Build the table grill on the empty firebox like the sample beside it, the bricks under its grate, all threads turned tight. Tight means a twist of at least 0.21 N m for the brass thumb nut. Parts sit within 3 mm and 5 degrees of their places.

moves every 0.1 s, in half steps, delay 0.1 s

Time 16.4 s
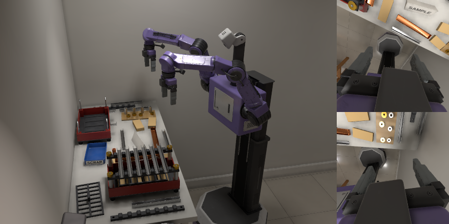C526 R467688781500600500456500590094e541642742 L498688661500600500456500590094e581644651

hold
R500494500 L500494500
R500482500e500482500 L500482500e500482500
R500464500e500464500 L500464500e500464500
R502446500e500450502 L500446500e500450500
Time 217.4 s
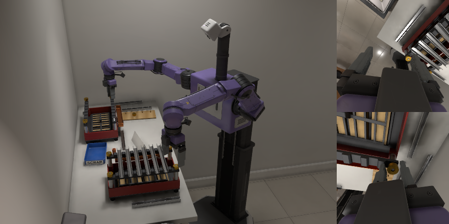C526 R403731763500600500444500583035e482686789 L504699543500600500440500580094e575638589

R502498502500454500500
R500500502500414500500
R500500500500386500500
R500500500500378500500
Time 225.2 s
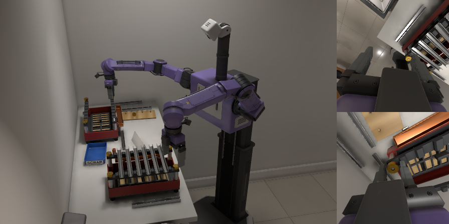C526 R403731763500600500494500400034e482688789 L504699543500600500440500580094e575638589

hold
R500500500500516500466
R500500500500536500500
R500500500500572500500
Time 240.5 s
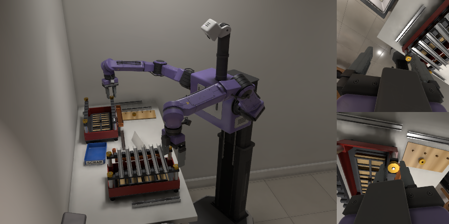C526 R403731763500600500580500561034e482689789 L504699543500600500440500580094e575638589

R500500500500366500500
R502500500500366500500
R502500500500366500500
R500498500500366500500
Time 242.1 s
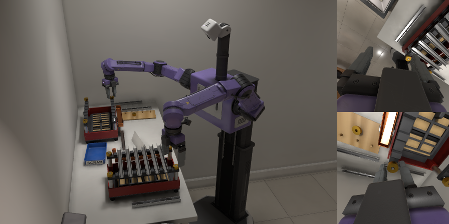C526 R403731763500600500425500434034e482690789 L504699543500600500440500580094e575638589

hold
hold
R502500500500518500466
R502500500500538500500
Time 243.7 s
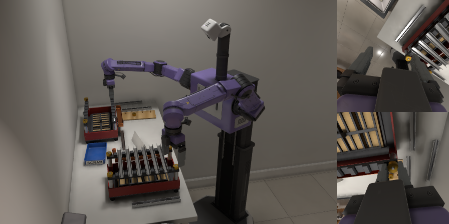C526 R403731763500600500487500599025e482690789 L504699543500600500440500580094e575638589

R500500500500632500500
R500500500500632500500
R500500500500634500500
R500500500500634500500
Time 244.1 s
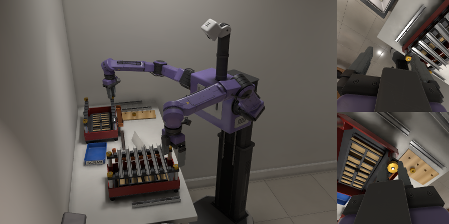C526 R403731763500600500565500576025e482690789 L504699543500600500440500580094e575638589

R500500500500634500500
R500500500500626500500
R500500500500588500500
hold
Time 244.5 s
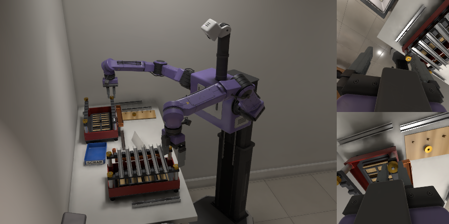C526 R403731763499600500600501505025e482690789 L504699543500600500440500580094e575638589

hold
hold
R500500500500484500510
R500500500500464500509
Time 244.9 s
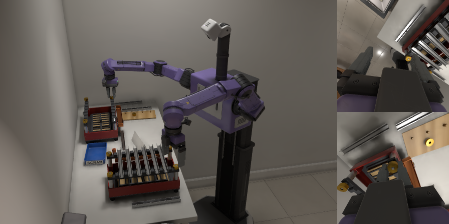C526 R403731763499600500600501496028e482690789 L504699543500600500440500580094e575638589

R500500500500426500500
R500498500500396500500
R500498500500374500500
R500498500500368500500
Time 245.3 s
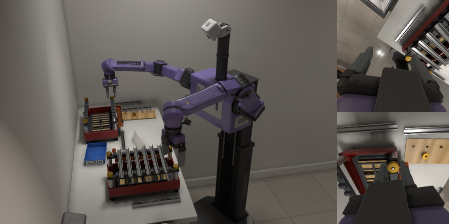C526 R403731763500600500590500543034e482690789 L504699543500600500440500580094e575638589

R500500500500366500500
R500500500502366500500
R500500500500366500500
R500498500500366500500
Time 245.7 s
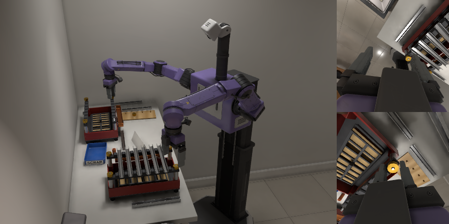C526 R403731763500600500528500596034e482690789 L504699543500600500440500580094e575638589

R500500500500368500500
R502500500500368500500
R500500500500366500500
R500498500500366500500
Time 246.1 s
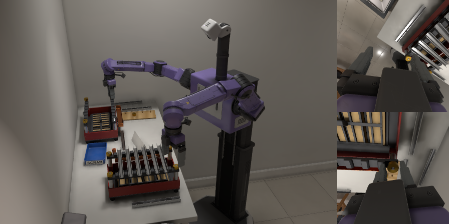C526 R403731763500600500447500585034e482690789 L504699543500600500440500580094e575638589

R500500500500366500500
R502500500500368500500
R500500500500366500500
R500498500500366500500
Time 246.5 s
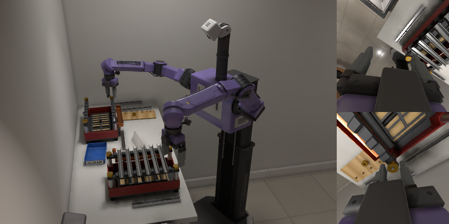C526 R403731763500600500402500517034e482690789 L504699543500600500440500580094e575638589

R500500500500366500500
R500500500500374500500
R500500500500414502500
R500498500500458502500
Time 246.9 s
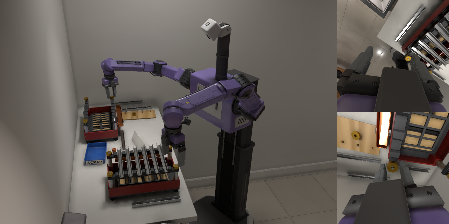C526 R403731763500600500420500440034e481690789 L504699543500600500440500580094e575638589

hold
hold
hold
R500500500500516500466
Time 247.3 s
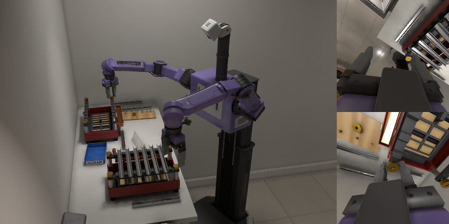C526 R403730763500600500426500433034e482690789 L504699543500600500440500580094e575638589

R500500500500536500500
R502500500500574500500
R500500498500606500500
R500500498500628500500
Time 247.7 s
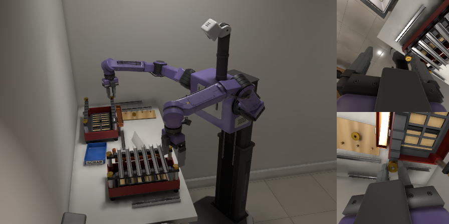C526 R403731763500600500410500457025e482690789 L504699544500600500440500580094e575638589

R500500498500634500500
R500500498500634500500
R500500498500634500500
R500500498500634500500
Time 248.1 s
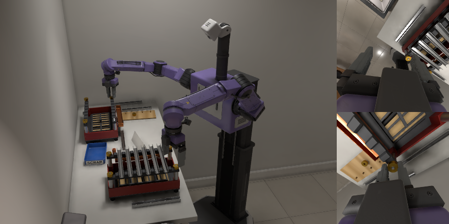C526 R403731763500600500407500538025e482690789 L504699544500600500440500580094e575638589

R500500498500636500500
R500500498500634500500
R500500498500634500500
R500500500500634500500
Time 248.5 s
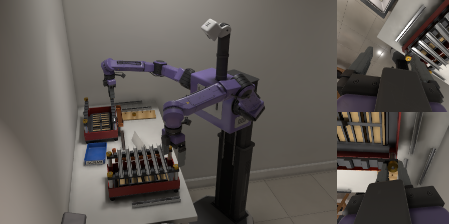C526 R403731763500600500467500594025e482690789 L504699544500600500440500580094e575638589

R500500500500636500500
R498500500500636500500
R498500500500628500500
R498500500500588500500
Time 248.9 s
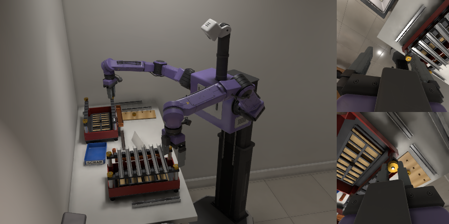C526 R403731763500600500549500587025e482690789 L504699543500600500440500580094e575638589

hold
hold
hold
R498500500500516500500
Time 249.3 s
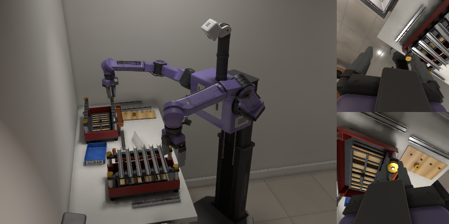C526 R403731763500600500571500570025e482690789 L504699543500600500440500580094e575638589

R498500500500532500500
R498500500502546500500
R500500500502550500500
R500500500500536502500
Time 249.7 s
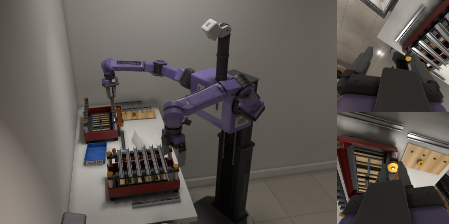C526 R403731763500600500584500555025e482690789 L504699543500600500440500580094e575638589

R500500500500520502500
hold
hold
hold
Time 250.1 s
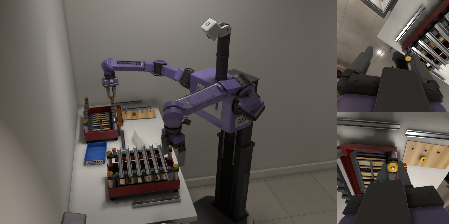C526 R403731763500600500589500545026e482690789 L504699543500600500440500580094e575638589

R500500500500502500510
R500500500500502500509
hold
hold
hold
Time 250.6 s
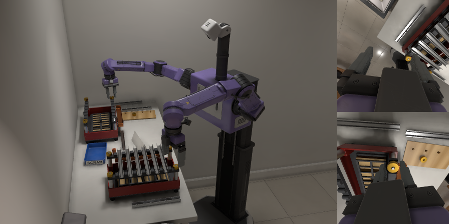C526 R403731763500600500590500544035e482690789 L504699543500600500440500580094e575638589

hold
R502474500
R510450500500496500503
R543446498500484500500
R580468498500470500505
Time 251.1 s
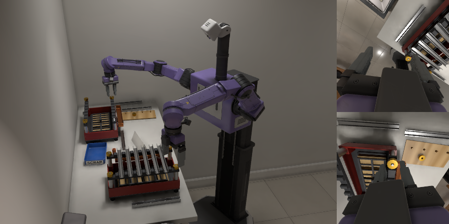C526 R404725763500600500589500546035e482689789 L504699543500600500440500580094e575638589

R611504499500460500500e572548545
R621536499500456498508e588558545
R617566500500456498500
R606586498500460498500
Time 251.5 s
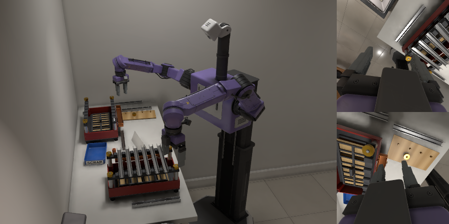C526 R423727763499600500576501566043e493697796 L504699543500600500440500580094e575638589

R584604497500468498500
R561614496500478498500e567574499
R534600498500486498500e545562492
R516576498e526548488
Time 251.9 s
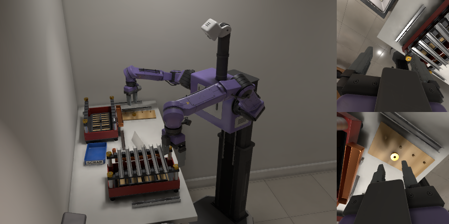C526 R437745762499600500562500578043e509710799 L504699543500600500440500580094e575638589

R504542499
hold
R502504500
R502500500
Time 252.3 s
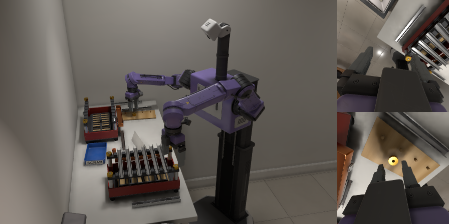C526 R438753762500600500561500580043e512717798 L504699543500600500440500580094e575638589

hold
R500504500
R500524502
R500546502500502498500
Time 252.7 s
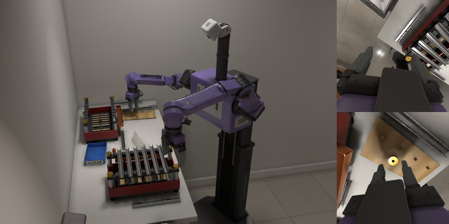C526 R438753762499600500561500580043e512717798 L504699543500600500440500580094e575638589

R502554502e510528490
R500546500e509528488
R500528500e508520492
hold
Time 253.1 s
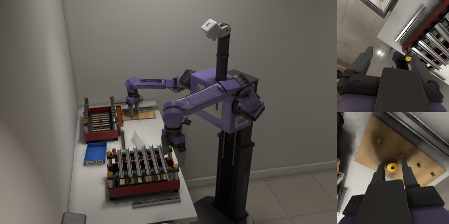C526 R438762763501600500561500579043e514721796 L504699543500600500440500580094e575638589

hold
hold
R502500500500500500460
R500500500500500500460
R500500500500500500460
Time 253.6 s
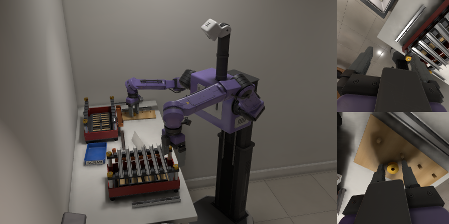C526 R438763762500600500561500579041e514722796 L504699543500600500440500580094e575638589

hold
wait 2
R500472500
R500442500
R499402496500498500500e478450519
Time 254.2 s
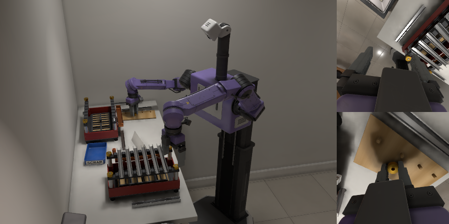C526 R438762763500600500561500579027e514721796 L504699543500600500440500580094e575638589

R498380490500494500500e467438518
R490372467500480500500e447428512
R485380442502466500500e431424503
R475408409502446500500
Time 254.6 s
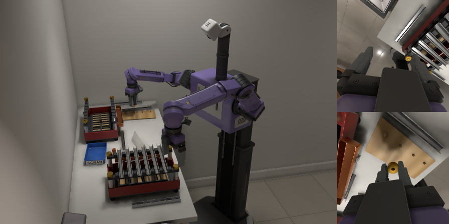C526 R438742761500600500558501582027e509711799 L504699544500600500440500580094e575638589

R470438386500432500500
R464462371498424498500
R463474367498420500500
R463480365498420500500
